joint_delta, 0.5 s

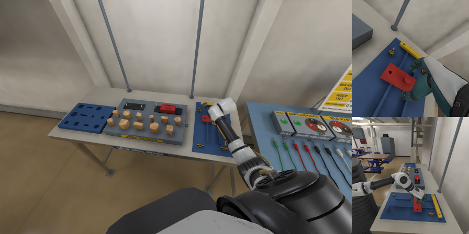R joints 12 30 84 11 -65 32, 492 -485 25, 0 0 -100, 85 -53 0, 67, tips 15 6 124, 24 88 125, 6 88 125, -10 40 66, -22 39 59. Torso joints 448. Base. Head -23 49. Camera 63 -36 672, 61 -25 -75, -39 -92 0

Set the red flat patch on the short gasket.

R505490481492514496499t500499500i500500500m500500500r500500500l500500500 E501500
